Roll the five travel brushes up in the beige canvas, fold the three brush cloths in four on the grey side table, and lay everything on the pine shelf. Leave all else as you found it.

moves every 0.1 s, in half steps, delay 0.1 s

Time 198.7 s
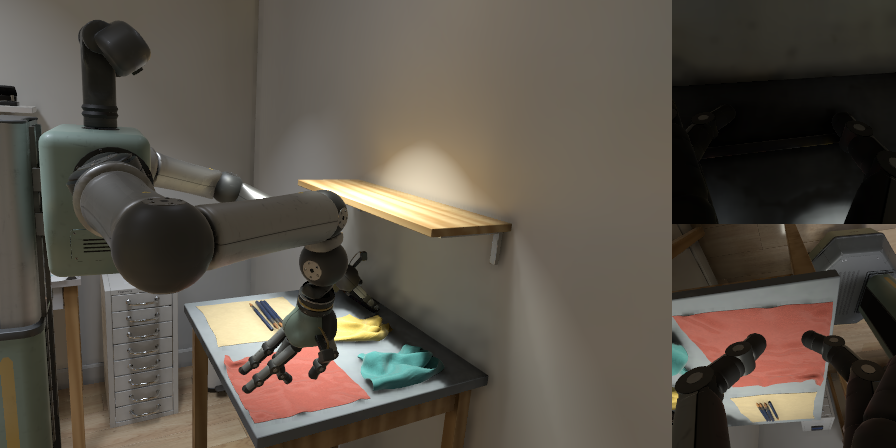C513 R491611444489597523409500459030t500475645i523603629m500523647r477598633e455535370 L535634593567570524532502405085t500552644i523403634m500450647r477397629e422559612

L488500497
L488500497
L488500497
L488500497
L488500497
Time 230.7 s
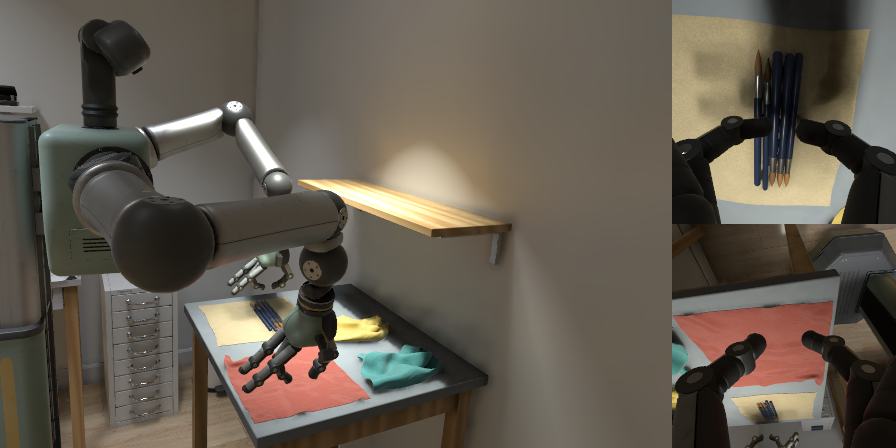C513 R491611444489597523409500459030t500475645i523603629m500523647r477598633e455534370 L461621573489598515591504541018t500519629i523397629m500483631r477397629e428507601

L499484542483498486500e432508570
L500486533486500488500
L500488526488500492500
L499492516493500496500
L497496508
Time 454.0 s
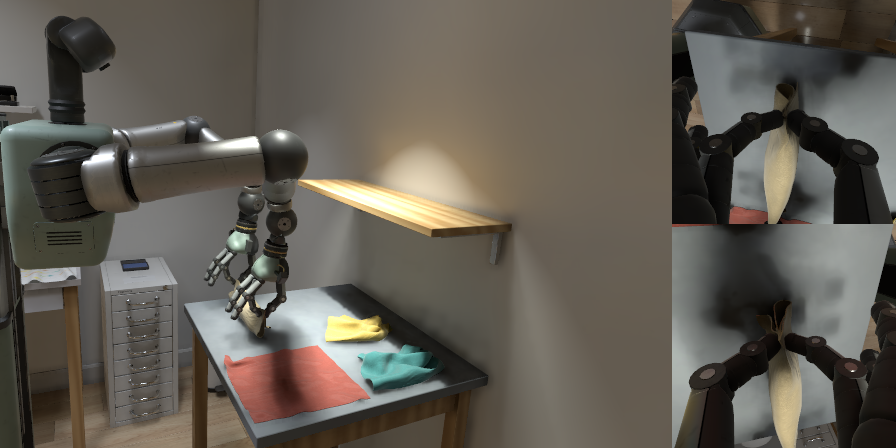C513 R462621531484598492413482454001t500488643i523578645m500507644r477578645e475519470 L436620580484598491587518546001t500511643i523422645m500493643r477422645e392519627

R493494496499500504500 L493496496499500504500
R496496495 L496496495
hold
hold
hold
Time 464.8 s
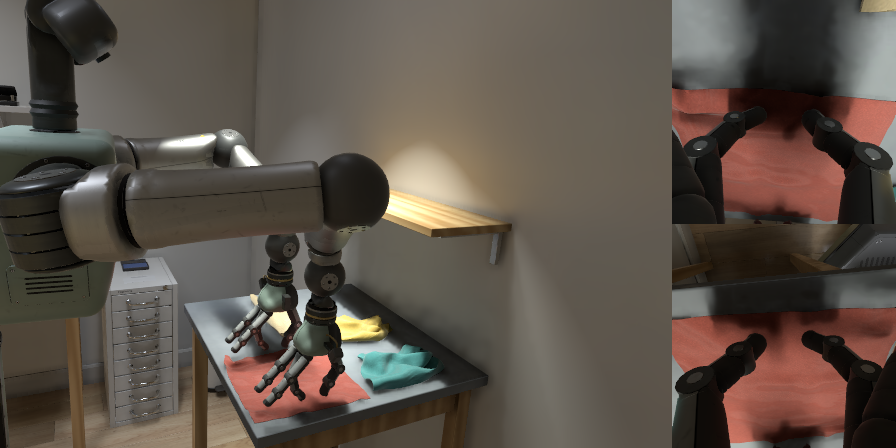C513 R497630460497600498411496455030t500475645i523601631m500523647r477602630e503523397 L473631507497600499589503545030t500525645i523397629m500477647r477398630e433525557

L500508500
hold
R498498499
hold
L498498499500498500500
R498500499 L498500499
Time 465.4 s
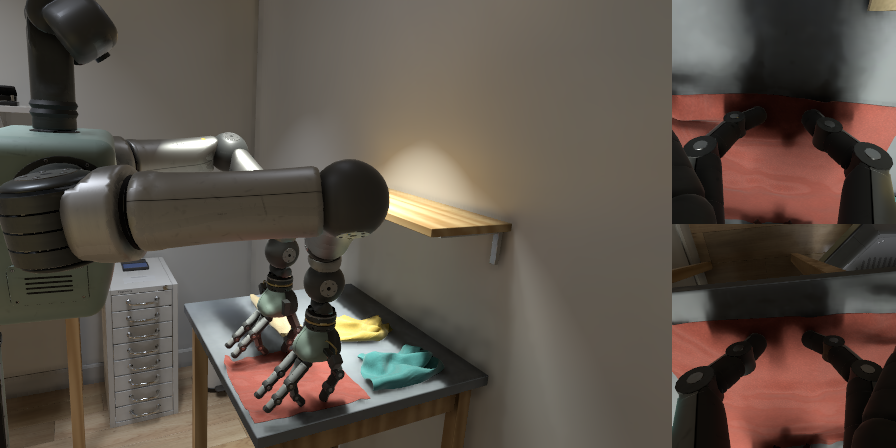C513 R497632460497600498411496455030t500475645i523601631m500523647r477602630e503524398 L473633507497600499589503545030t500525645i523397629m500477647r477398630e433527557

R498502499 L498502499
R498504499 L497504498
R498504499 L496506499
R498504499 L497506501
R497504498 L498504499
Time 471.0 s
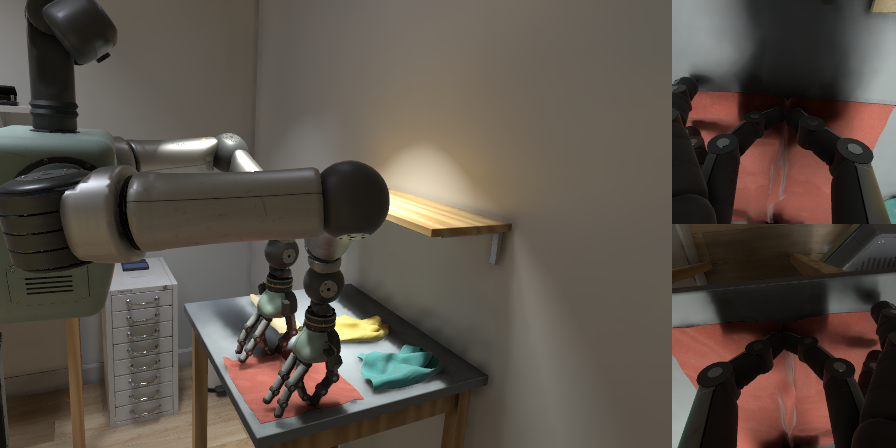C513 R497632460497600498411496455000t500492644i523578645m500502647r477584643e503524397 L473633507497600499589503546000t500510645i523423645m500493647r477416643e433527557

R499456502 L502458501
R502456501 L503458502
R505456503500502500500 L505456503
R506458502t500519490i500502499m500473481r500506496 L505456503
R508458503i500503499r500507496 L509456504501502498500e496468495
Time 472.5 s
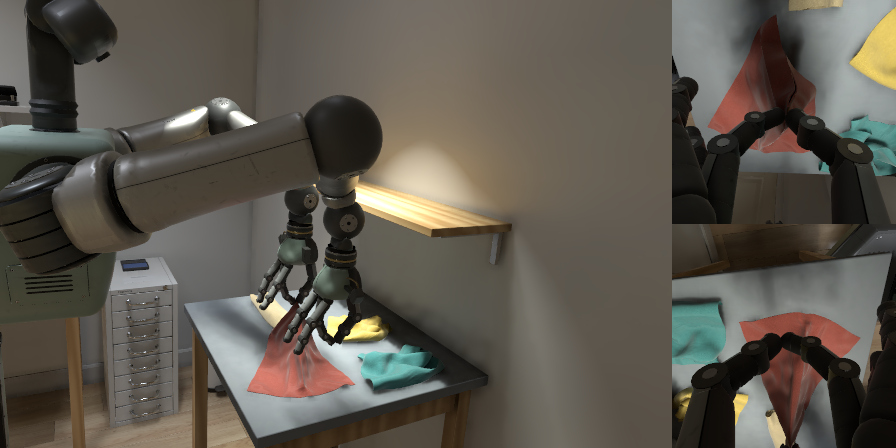C513 R505602464499600500410499457000t500489643i523582643m500504646r477586642e499505396 L483603511499600500591501542000t500510645i523423645m500493647r477416643e429506554

R511488505501502498500t500502500r500503498 L513488506
L507494504
Rt500496501i500514490m500503501r500514490
R498498499t500499501
Rm500502501
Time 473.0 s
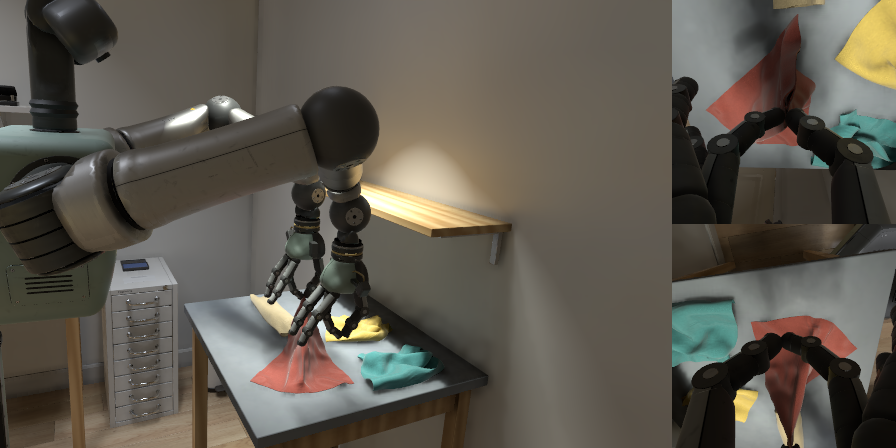C513 R509600466500600500409500459000t500489644i523592637m500505646r477592638e498503397 L487600513500600499591500541000t500510645i523423645m500493647r477416643e429505554

L498498499
Rt500502500m500499500
Rt500502500
Rt500503500
Rm500499500
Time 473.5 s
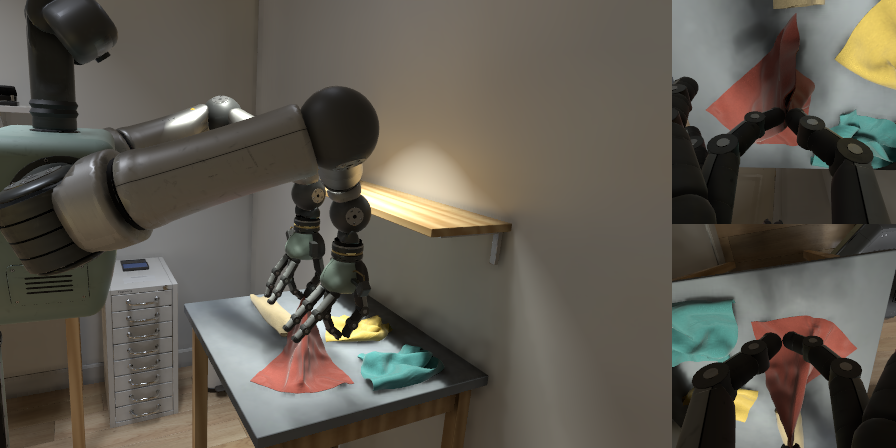C513 R509600466500600500409500459000t500489644i523601630m500507647r477602630e498503397 L487600513500600499591500541000t500510645i523423645m500493647r477416643e429505554

Rt500501501m500501500
R492506502500504500500t500496500m500506499
R484518506499508502500t500493500m500508499
R475532512499514502500t500490500m500511500
R469542515500520500500t500488500m500512500
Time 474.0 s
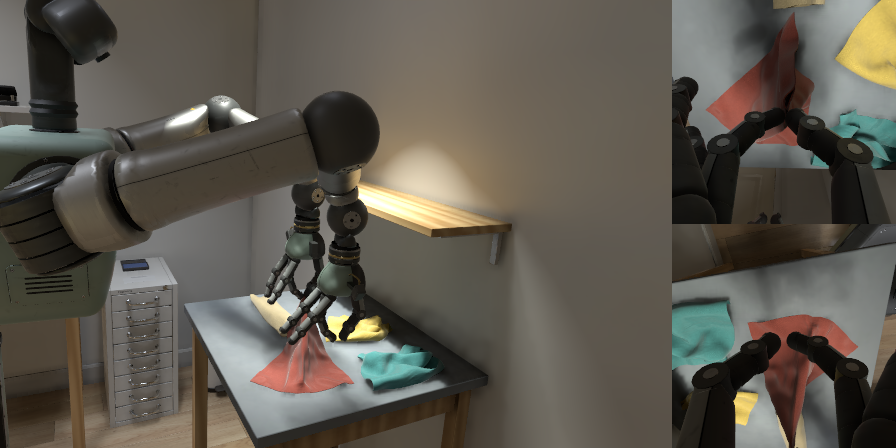C513 R507602467500600500407499463007t500487645i523601630m500511646r477602630e498504398 L487600513500600499591500541000t500510645i523423645m500493647r477416643e429505554

R463546516501522503500t500487500m500512500
R463546516501522503500t500487500m500512500
R463548516499522502500t500489500m500511500
R463546516500520500500
R466548516502518501500
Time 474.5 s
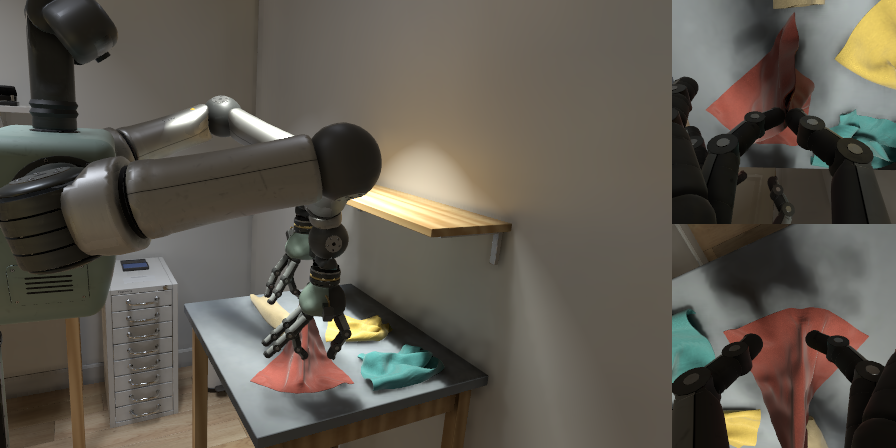C513 R497616471498600499402498483040t500471645i523601630m500528647r477602630e500513404 L487600513500600499591500541000t500510645i523423645m500493647r477416643e430505554

R470550514501516503500e501534527
R478548512499510502500
R485544512500504500500
R487538508
R492528505
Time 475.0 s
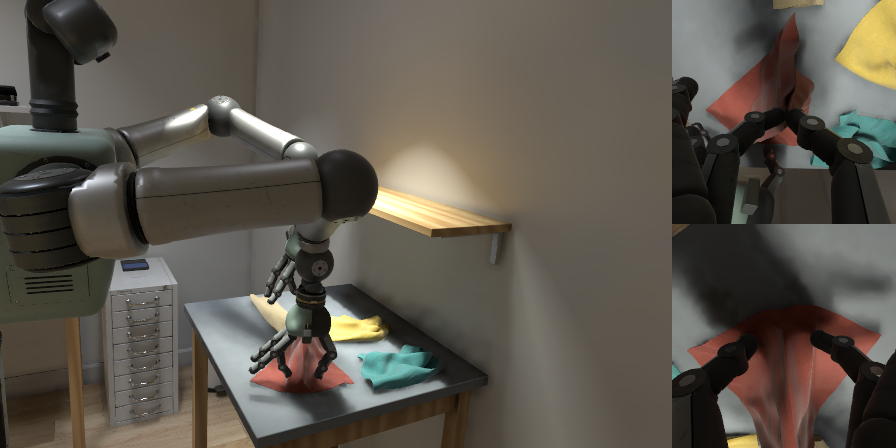C513 R491629475496600499400496493045t500468645i523601630m500531646r477602630e501522411 L487600513500600499591500541000t500510645i523423645m500493647r477416643e430505554

R493516503
R496506499
R498500499
hold
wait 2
R498502499
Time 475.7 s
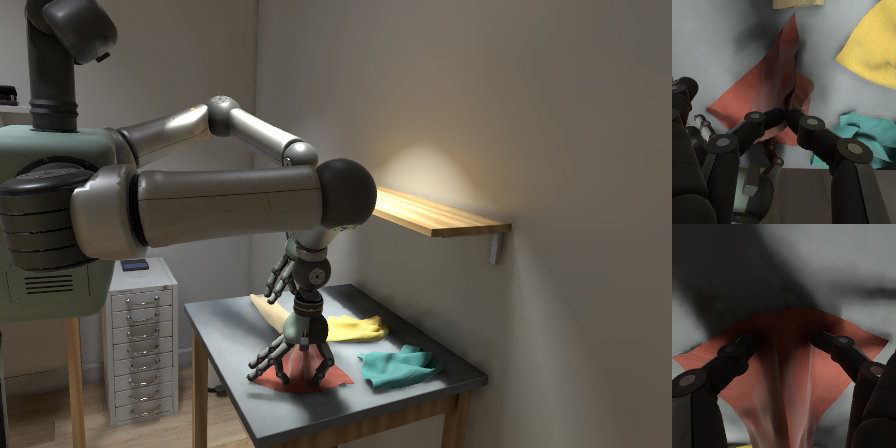C513 R491632476496600500400496493045t500468645i523601630m500531646r477602630e501525412 L487600513500600499591500541000t500510645i523423645m500493647r477416643e429505554

R498504499
R498504499
R498504499
R498504499
R497504498
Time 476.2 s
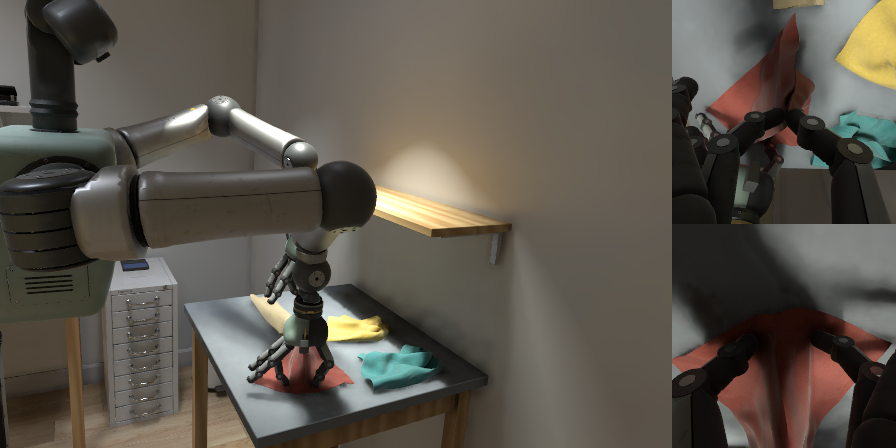C513 R491633476496600500400496493045t500468645i523601630m500531646r477602630e501526412 L487600513500600499591500541000t500510645i523423645m500493647r477416643e429505554

R498506496t500499500
hold
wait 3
Rt500502500m500497500
R497502498t500504500m500495500
hold
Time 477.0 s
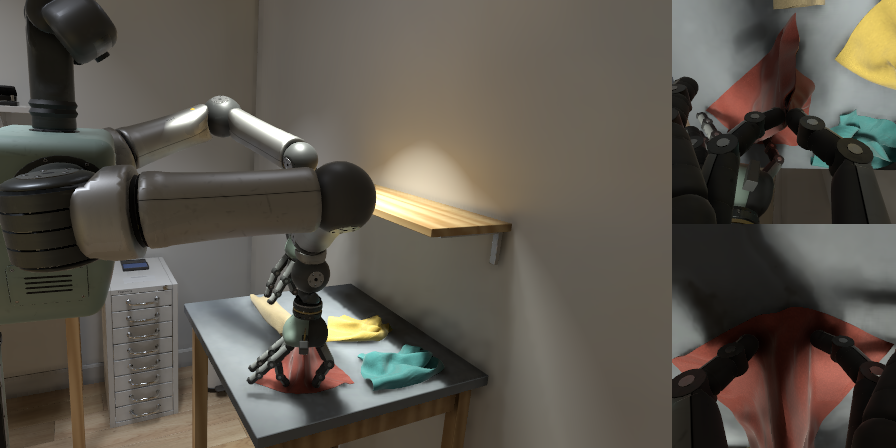C513 R491634476497600500400497492044t500469644i523601630m500530646r477602630e501527413 L487600513500600499591500541000t500510645i523423645m500493647r477416643e430505554

Rm500495500
R497504498t500504500m500495500
Rm500495500
Rt500504500m500495500
R498502496m500495500
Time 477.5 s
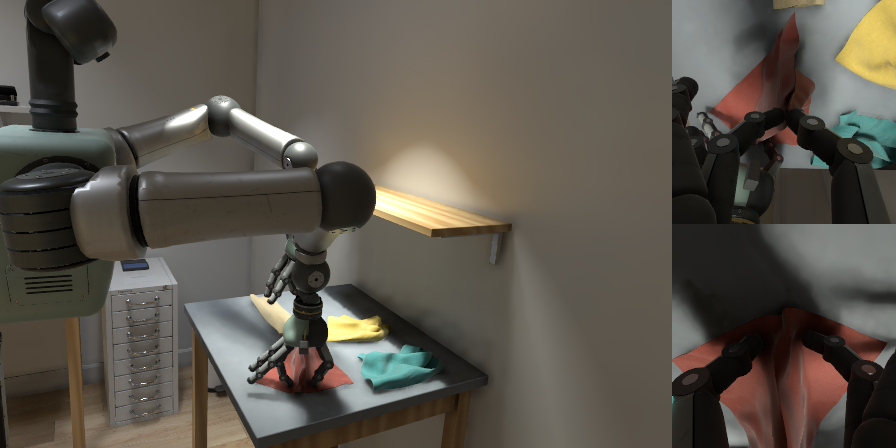C513 R491634476497600500400497493032t500472644i523601630m500523646r477602630e501527413 L487600513500600499591500541000t500510645i523423645m500493647r477416643e430505554

Rt500504501m500495500
R497504498m500495500
Rt500503501m500495500
R495504497t500504500m500495500
R495502497t500505500m500495500
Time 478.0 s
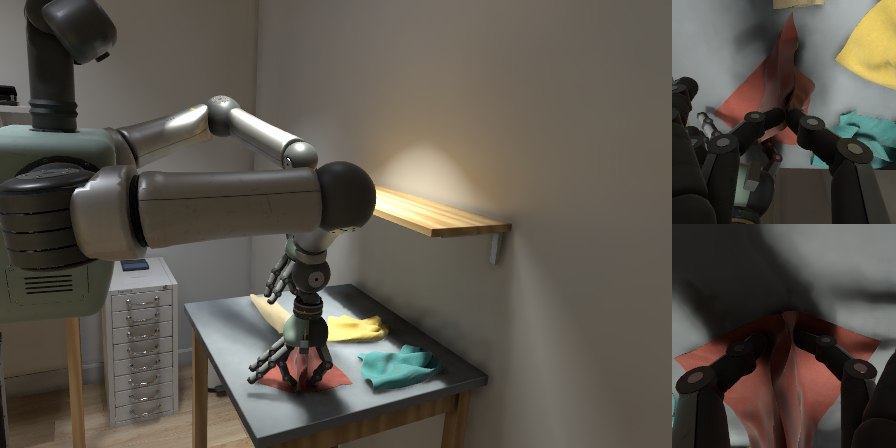C513 R491634476497600500400497493022t500476645i523601630m500516646r477602630e501527413 L487600513500600499591500541000t500510645i523423645m500493647r477416643e430505554

Rt500505500m500495500
R497504498t500505500m500495500
Rt500504500m500495500
Rt500504500m500495500
R497502498t500504500m500495500
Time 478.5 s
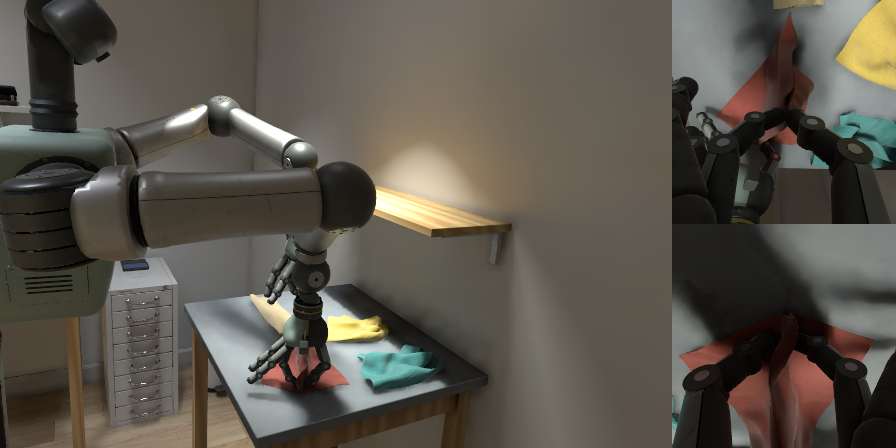C513 R491634476497600500400497493009t500482644i523601630m500509647r477602630e501527413 L487600513500600499591500541000t500510645i523423645m500493647r477416643e430505554

Rm500495500
Rt500504501m500495500
R498504496m500495500
Rt500504500
R498504496t500505500
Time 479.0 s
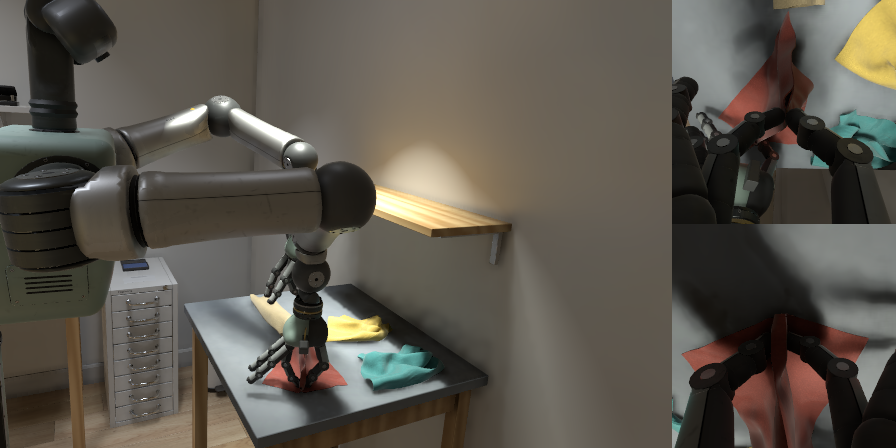C513 R491633476497600500400497493000t500486645i523601630m500504647r477602630e501527412 L487600513500600499591500541000t500510645i523423645m500493647r477416643e430505554

Rt500508497i500500499m500487494r500499500
R498504496t500518492i500498502m500473484r500497503
Rt500526485i500494505m500462471r500494505
R497502498t500526485i500493505m500461471r500494505
Ri500493505r500494505
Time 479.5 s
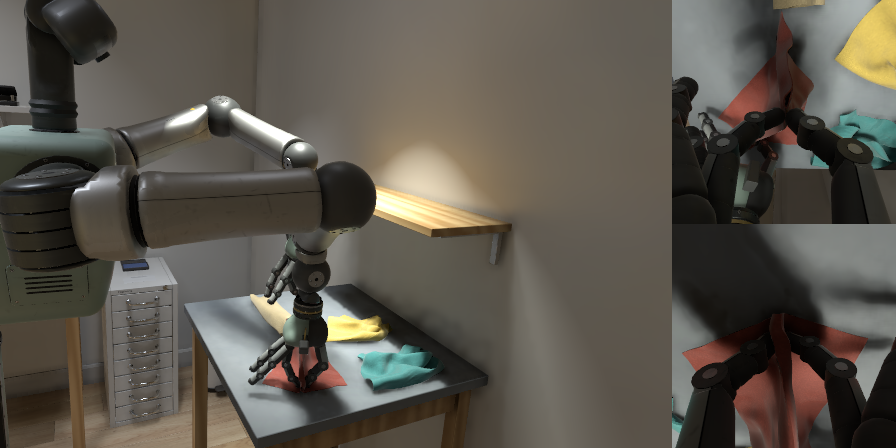C513 R491633476497600500400497492000t500487645i523597634m500504647r477599633e501527412 L487600513500600499591500541000t500510645i523423645m500493647r477416643e430505554

Ri500494505r500494505
R499504497i500493504r500493505
Ri500493504
Ri500494503
Ri500494503
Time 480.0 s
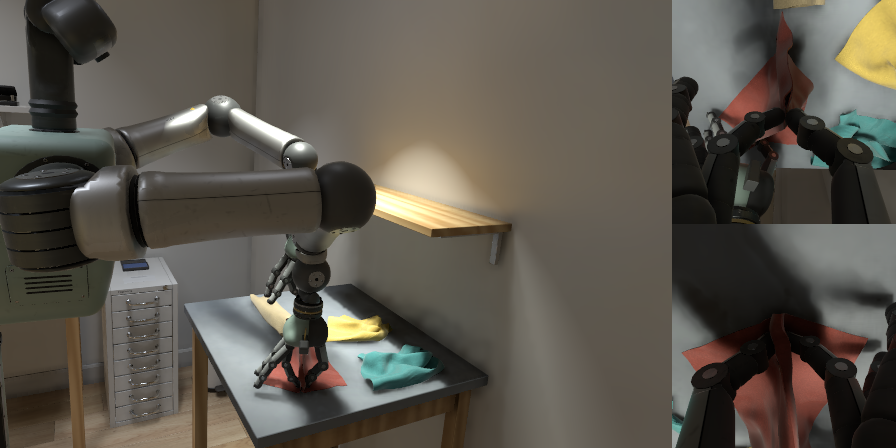C513 R491634476497600500400497492000t500487645i523586641m500504647r477587641e501527412 L487600513500600499591500541000t500510645i523423645m500493647r477416643e430505554

Ri500494503
R498502496i500494503
Ri500495502
hold
hold
R498504499
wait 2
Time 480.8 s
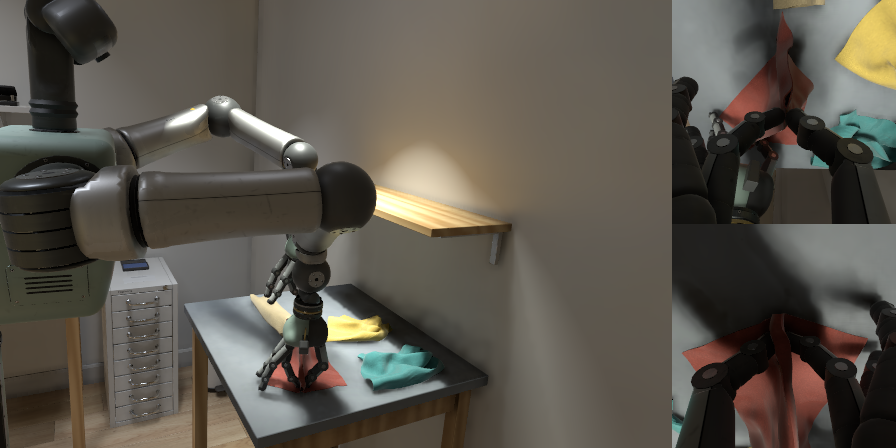C513 R491634476497600500400497493000t500487645i523577645m500504647r477585642e501527412 L487600513500600499591500541000t500510645i523423645m500493647r477416643e430505554

R499502497
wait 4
R503496492500498500500
R510488485501494498500
R518478480501490498500
R520468480499488497500
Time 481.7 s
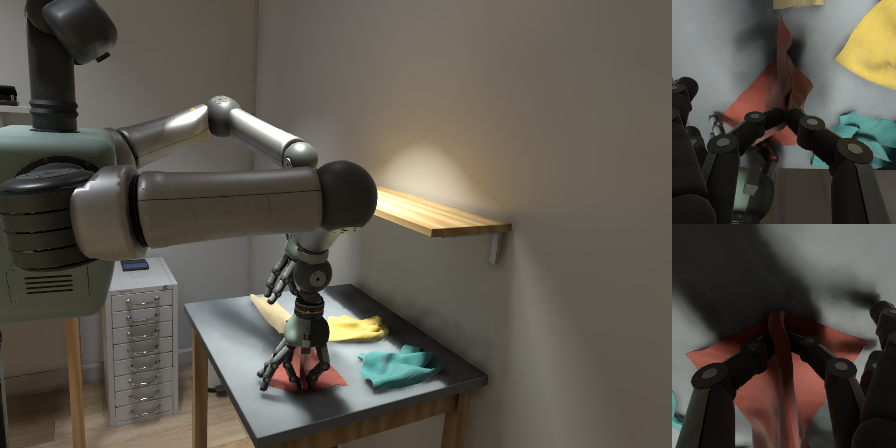C513 R492633475497600500400497491000t500487645i523577645m500504647r477585642e501526411 L487600513500600499591500541000t500510645i523423645m500493647r477416643e430505554

R520464480499488497500
R519464482501488498500
R521464483501488498500
R522462485499488497500
R520460487498488499500
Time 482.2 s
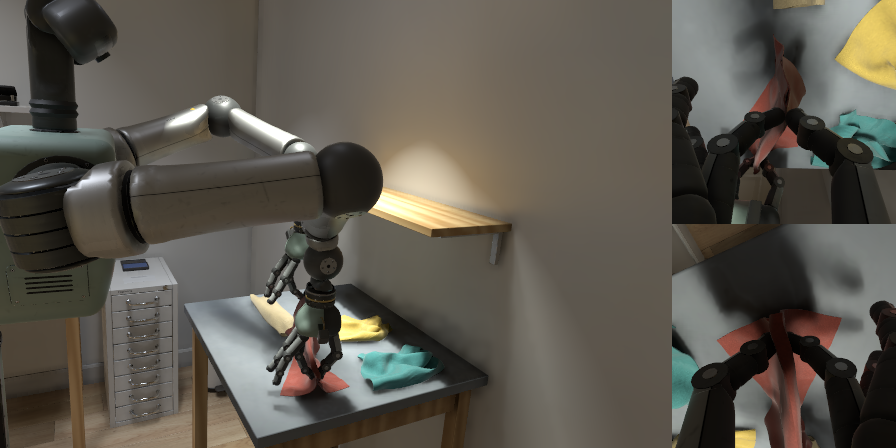C513 R497625470499600500402499480000t500487645i523577645m500504647r477585642e502519404 L487600513500600499591500541000t500510645i523423645m500493647r477416643e429505554

R519460489500488500500
R517460492501488498500
R516458494501488498500
R518456495500490500500
R517458497500490500500e491472499
